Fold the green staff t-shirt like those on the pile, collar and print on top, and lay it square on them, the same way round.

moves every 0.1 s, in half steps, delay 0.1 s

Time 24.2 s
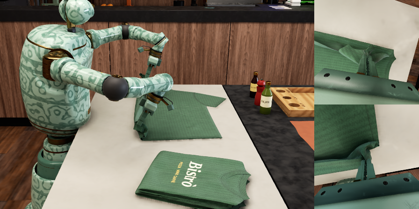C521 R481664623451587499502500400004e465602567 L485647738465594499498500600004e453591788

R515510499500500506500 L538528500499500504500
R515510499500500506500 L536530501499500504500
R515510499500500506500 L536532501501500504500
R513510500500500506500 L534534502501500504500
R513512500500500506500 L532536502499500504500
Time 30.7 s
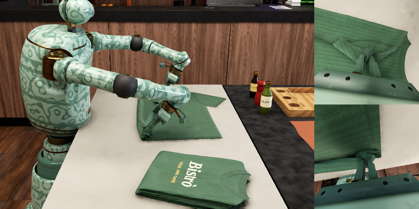C521 R489670622435576499501500400017e471605580 L505667739451587499498500600019e468603769

R501498496
R501498496500498500517 L500498500499500498518
R500498494 L500500500499500498500
R500500494 L500500500499500498500
hold
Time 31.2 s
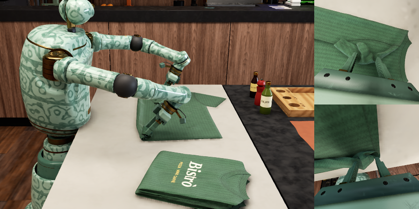C521 R490670620435576499502500400050e471604580 L506667739453588499498500600055e468603770

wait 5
L498498501
hold
hold
R503484501501502489500 L489494499500500487497
R506470500500502479497 L479492499501500477500
R504464501500500473500 L472490499501500470500
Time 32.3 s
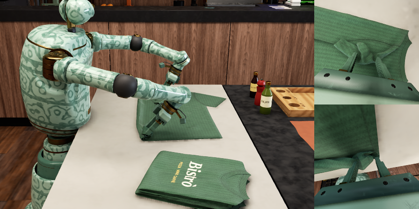C521 R491669620438579500502501400050e470602577 L505667739458591499498500600052e464602775

R502470499501500470497 L472492499501500470493
R502478499501500472500 L474496498500500473500
R499486498500500473495 L472498499500500473497e454510546
R496492499500500473500 L470502499500500473500
R489496499501500470495 L470508499501500470497
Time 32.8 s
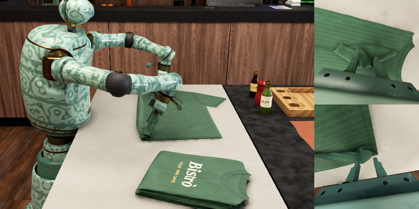C521 R491663620460592499502500400040e465599567 L497666738483599500498500600042e452603788

R483498499501500470500 L470514497501500470500
R477500499501500470496 L470518497500500473497
R470500499501500470500 L470524499500500473500
R468500500501500472500 L472526499500500473500
R477498499500500481500 L480518496501500483500
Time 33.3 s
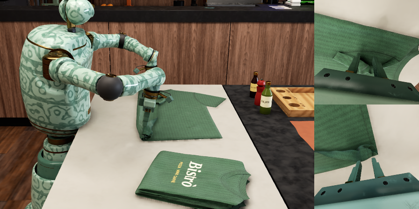C521 R485663620486599500502500400031e457600557 L490671738509600500498500600036e441606796

L491506499500500494500
hold
hold
R490514508501500491497 L500502500
R483530514502500480494 L500506500499500498500
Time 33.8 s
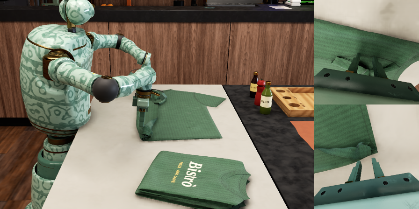C521 R484663620492600500502500400029e456600556 L488672738514599500498500600036e440607797

R480536517501500477500 L500508500501500497500
R484530516500500475497 L502506499501500496500
R489524512500500475500 L504504499
R494518506501500477500 L504502501499500496500
R499512503501500485500 L509502501
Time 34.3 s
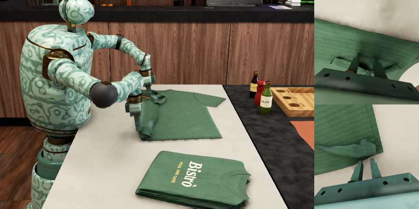C521 R480671624513599500502500400022e454606554 L489674738517599500498500600036e439607797

R503506501 L511500501
R509504501 L516500499
R515502499 L523500501501500497500
R518502498501500497500 L530500501
R522502497 L532498500
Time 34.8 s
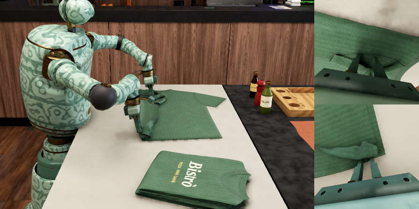C521 R482673624518598500502500400022e454606554 L493674738518598501498500600036e442608795

R524502496499500498500 L534498500499500498500
R525500498 L538498500
R525500500499500498500 L538500500499500498500
R525500498 L539498502
R524500496501500497500 L536498501501500497497
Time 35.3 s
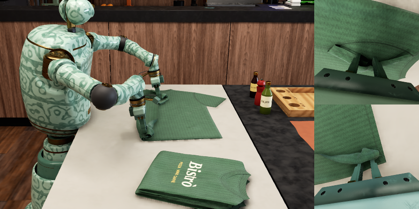C521 R489673624520598500502500400022e455606556 L503675738519598500498500600036e446609792

R522500497 L534498502501500496508
R520502498 L532500500
R520502498 L530500501
R520502498 L532498500499500498500
R518500498 L530498501
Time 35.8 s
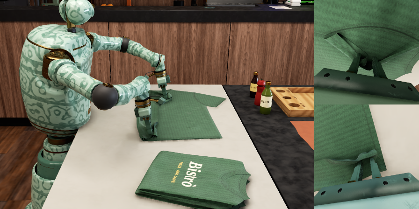C521 R494674623520598501502501400022e456607556 L512675738521598500498500600034e450610789

R518500498 L530498501501500497500
R518500496 L530500501501500496500
R518502496 L530498501
R518502496 L530498501
R518500496 L530498501
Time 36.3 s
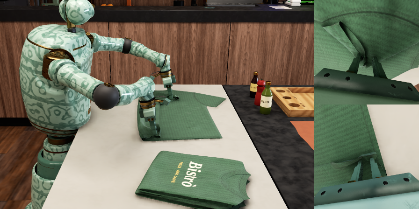C521 R499674622520598501502501400022e457607558 L520674738523597500498500600034e454611785

R518500496 L527500500501500497500
L516500499
L506498500499500498500
hold
hold
